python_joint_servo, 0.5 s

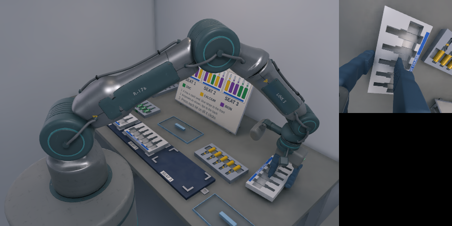R joints 36 56 79 9 50 -43, 559 -350 38, 0 16 -99, -1 99 16, 48. Torso joints 252. Base. Camera -200 -585 718, 61 60 -52, 70 -72 -1
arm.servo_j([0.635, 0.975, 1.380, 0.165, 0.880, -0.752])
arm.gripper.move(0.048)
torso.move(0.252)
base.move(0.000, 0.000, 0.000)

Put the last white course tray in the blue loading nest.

arm.servo_j([0.569, 0.717, 1.780, 0.100, 0.774, -1.164])
arm.gripper.move(0.042)
